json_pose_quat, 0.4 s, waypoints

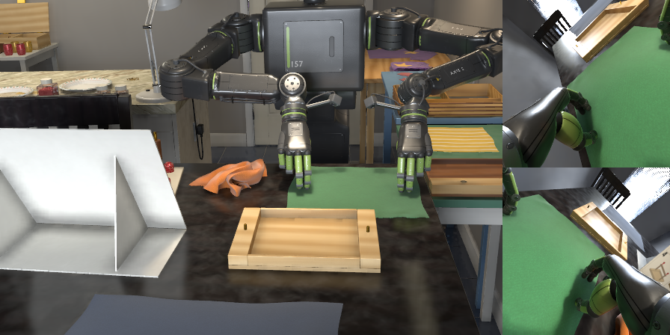R 459 -13 928, 0 1 -100, 100 9 0, 40, tips 15 19 124, 24 74 125, 6 75 125, -10 40 66, -21 39 60. L 464 225 925, 1 0 -100, -100 9 -1, 40, tips 15 -19 124, 24 -74 125, 6 -74 125, -10 -40 66, -21 -39 59. Base. Camera 1840 70 1482, -93 -14 -35, -13 99 -4
{"right": {"position": [0.459, -0.013, 0.928], "rotation": [0.003, -0.675, -0.738, -0.004], "gripper": 0.040, "thumb": [0.015, 0.019, 0.124], "index": [0.024, 0.074, 0.125], "middle": [0.006, 0.075, 0.125], "ring": [-0.010, 0.040, 0.066], "little": [-0.021, 0.039, 0.060]}, "left": {"position": [0.464, 0.225, 0.925], "rotation": [0.004, -0.675, 0.738, -0.001], "gripper": 0.040, "thumb": [0.015, -0.019, 0.124], "index": [0.024, -0.074, 0.125], "middle": [0.006, -0.074, 0.125], "ring": [-0.010, -0.040, 0.066], "little": [-0.021, -0.039, 0.059]}, "base": [0.000, 0.000, 0.000]}

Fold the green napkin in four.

{"right": {"position": [0.460, -0.014, 0.926], "index": [0.024, 0.075, 0.125], "middle": [0.006, 0.074, 0.125], "little": [-0.021, 0.039, 0.059]}, "left": {"position": [0.464, 0.226, 0.923], "rotation": [0.004, -0.675, 0.737, 0.000], "thumb": [0.015, -0.019, 0.125], "index": [0.023, -0.075, 0.126], "middle": [0.007, -0.074, 0.125], "little": [-0.021, -0.038, 0.060]}}
